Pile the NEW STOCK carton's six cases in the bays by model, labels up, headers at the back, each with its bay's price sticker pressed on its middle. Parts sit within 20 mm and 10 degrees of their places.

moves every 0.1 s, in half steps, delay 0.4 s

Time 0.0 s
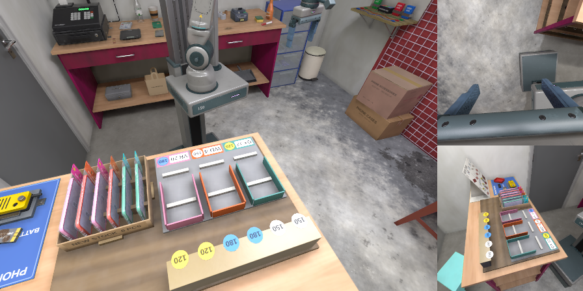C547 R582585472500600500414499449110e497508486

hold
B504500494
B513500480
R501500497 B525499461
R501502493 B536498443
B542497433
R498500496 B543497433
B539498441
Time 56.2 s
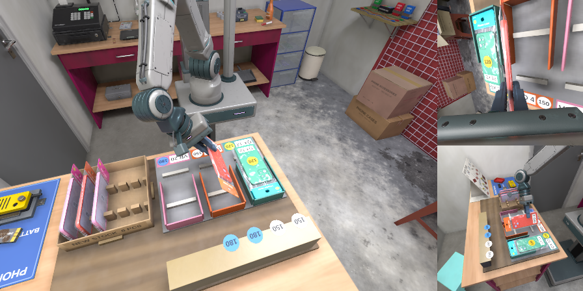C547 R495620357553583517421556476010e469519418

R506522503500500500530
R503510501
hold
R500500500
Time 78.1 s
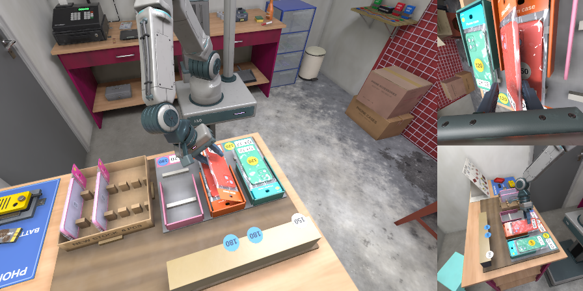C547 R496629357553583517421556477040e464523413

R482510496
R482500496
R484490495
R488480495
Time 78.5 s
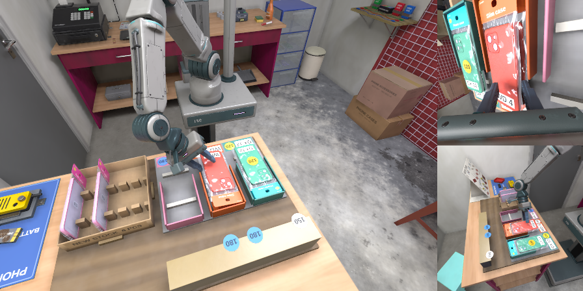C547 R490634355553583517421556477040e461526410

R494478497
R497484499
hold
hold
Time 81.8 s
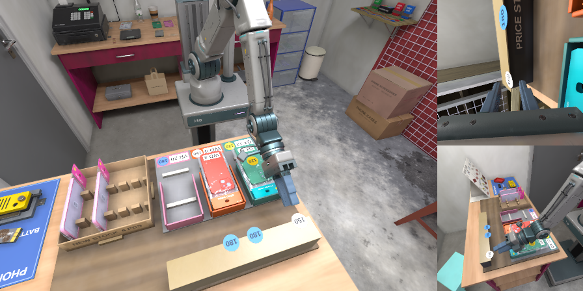C547 R546625314526542413487591540032e514527411

R504504491
R507510483499498498500
R510512477
R508514477
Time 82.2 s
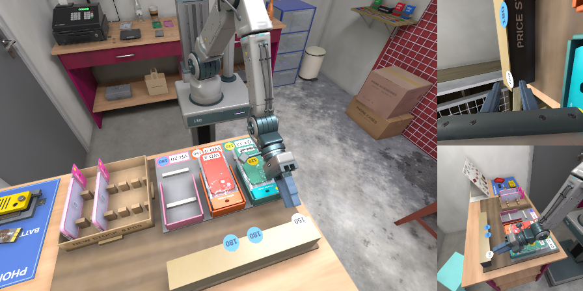C547 R547625314526541412488591539032e514528410

R506508481
R502506487
R501502493
hold
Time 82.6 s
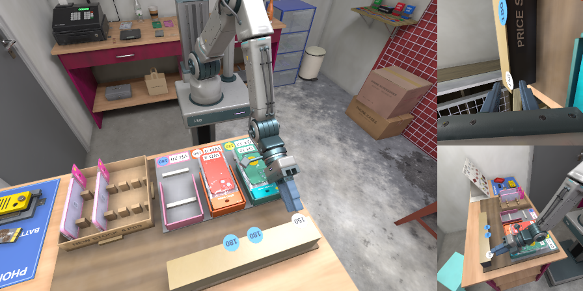C547 R548627310527540413488592539032e515531407

R500500500500500500468
hold
hold
hold
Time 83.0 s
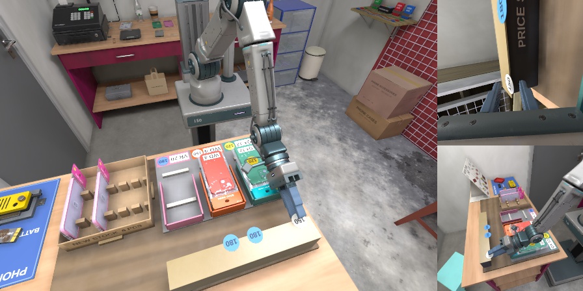C547 R549628308527540412488592539032e515532405

hold
R498496496502504495500
R498492496504508486500
R498488496505510479500
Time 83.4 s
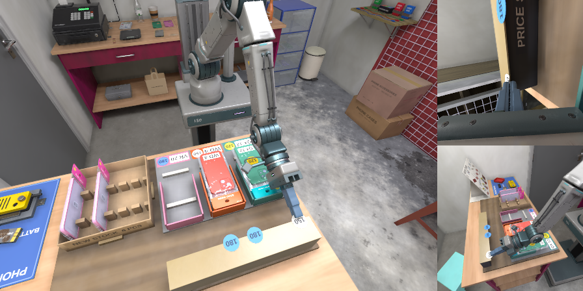C547 R549628308527541413488591539000e515532406

R500486500506510477500
R501492502505508484500
R501496502
hold
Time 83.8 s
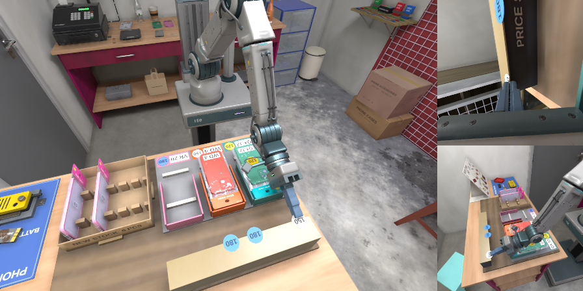C547 R549628308526541413492591540000e515532406

hold
hold
R501494502502496508500
R497488504507492517500
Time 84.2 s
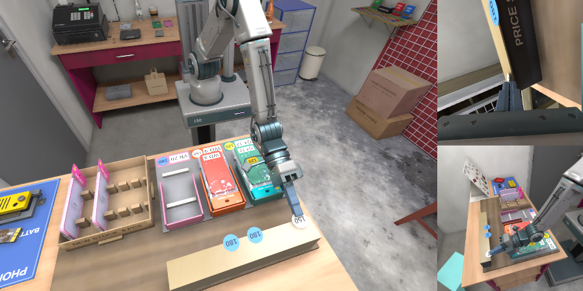C547 R549626308526541412505590543000e513531406

R487482514512488523500
R472484524516490526500
R447490541523492522500
R429498558530496518500
R409502568534498514500
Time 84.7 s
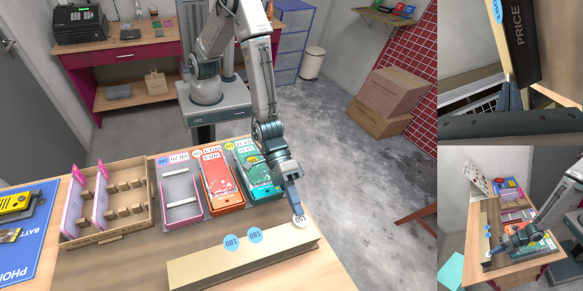C547 R549625308526544414499589545000e513529407

R408504573535500511500
R406506574534500509500
R407506576534500509500
R407506576532500510500
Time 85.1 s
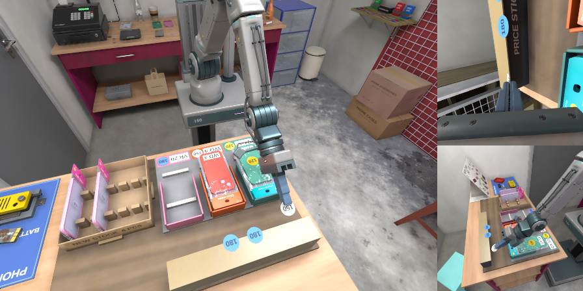C547 R540623316523560423483580557000e507522415

R408506575530500509500
R412510573529500507500
R418514568527500508500
R434518555524500508500
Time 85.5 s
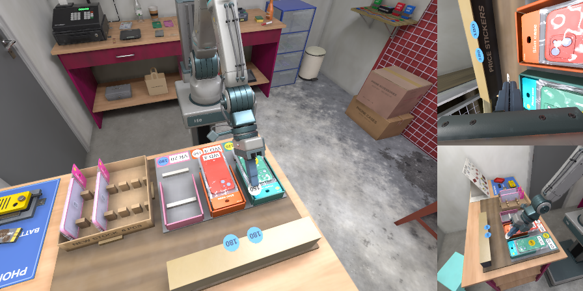C547 R521624331518577439478563574000e493514424

R454516542519500506500
R474510523511500503500
R489504508
hold
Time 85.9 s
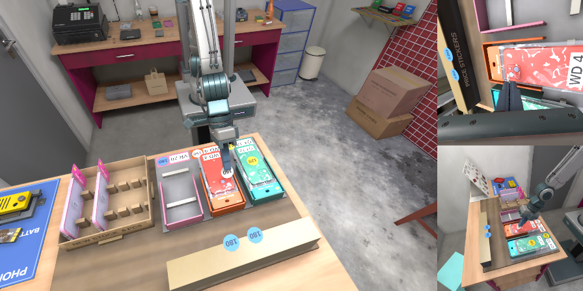C547 R503626346513589456474546585000e483511432

hold
R499508503503500501500
R500518504505500502500
R499526507511502503500
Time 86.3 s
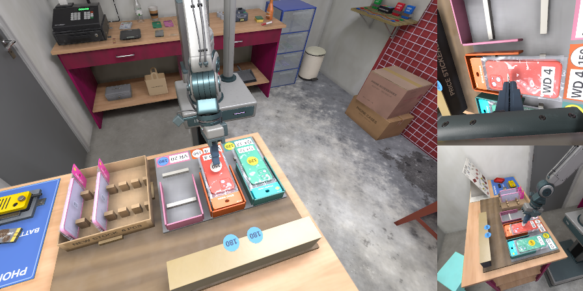C547 R497628352511592464473538588000e481511433

R497528508516502505500
R497524508523500508500
R497522508530500509500e505518461
R498514505532500510500e503520458
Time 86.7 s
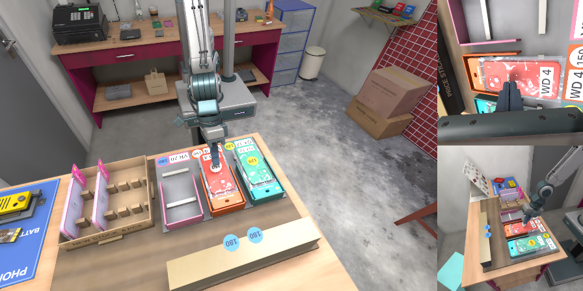C547 R497630352510593465473536589000e481511432

R497512504534500509500
R500508500530500509500
R500510500527500508500
R500512500519500506500
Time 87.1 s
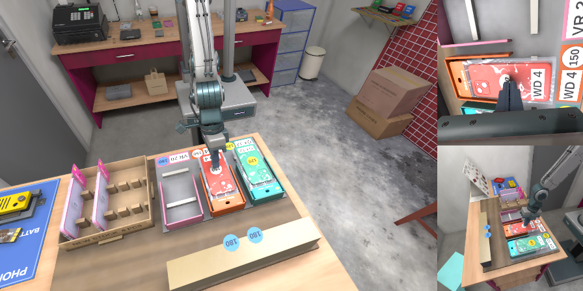C547 R496635354505598480472521594000e483514426

R503514501511500503514
R500514500
hold
R502510499
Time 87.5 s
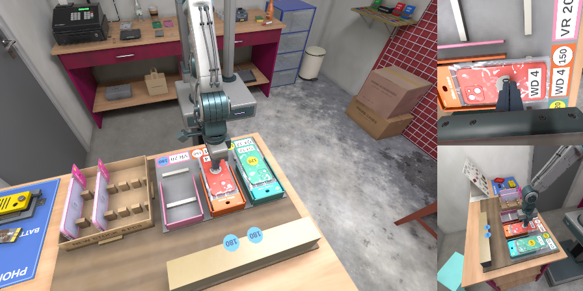C547 R496636354499600501471499596000e484518417

R501510502500500500514
R499510507
R500510504
R500502504499500498500
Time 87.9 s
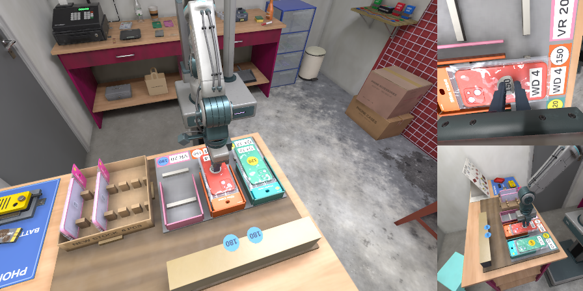C547 R496636354497600505471494596014e484519415

R501496502497500499500
R503492494495500498500
R506492486492500497500
hold
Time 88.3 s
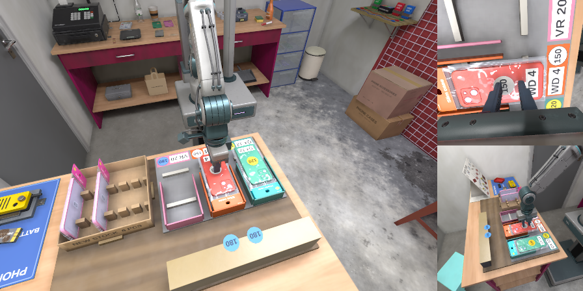C547 R496636355497600505472495596028e484518416

R502498495
R499498498
R499500498499500498472
hold
